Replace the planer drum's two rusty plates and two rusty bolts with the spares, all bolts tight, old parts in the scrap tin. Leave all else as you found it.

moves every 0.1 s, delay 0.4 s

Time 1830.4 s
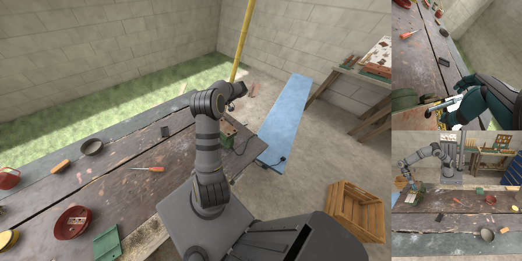C551 R525637393501600500409500542053t513506604i520571605m506572605e508562325 E462552

R499500501501557500500
R499500502501557500500
R500500502501557500500e448512488
R500500503501557499500
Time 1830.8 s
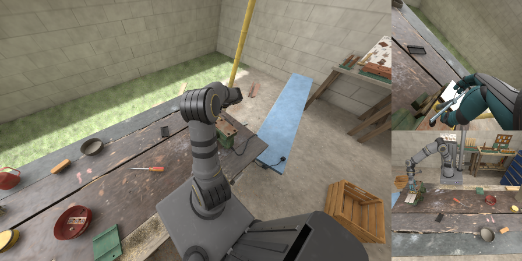C551 R525637394500600500448501585053t513506604i520571605m506572605e502555315 E462552

R500498504501557499500
R499496504501557498500
R500495504501557498500
R500496503501557498500
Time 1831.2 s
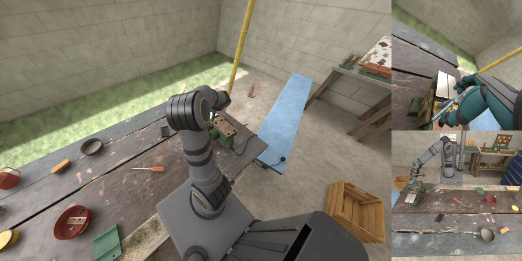C551 R525638394499600499505501600053t513506604i520571605m506572605e494553308 E462552

R501498502501557498500
R501500501501558499500e482568526
R502501501500558499500
R502501501500558499500
